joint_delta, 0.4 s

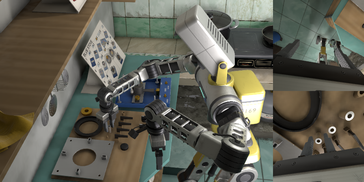R joints 59 36 -65 76 -116 89 82, 516 -227 40, 1 0 -100, -73 -69 -1, 32. L joints 146 59 -125 121 -60 90 -127, 340 250 321, 0 0 -100, 0 -100 0, 110. Torso joints 414. Base. Camera 467 1188 1338, -6 -79 -61, -99 11 -5

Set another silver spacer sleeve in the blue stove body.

R500500500499500500500478 B500500500
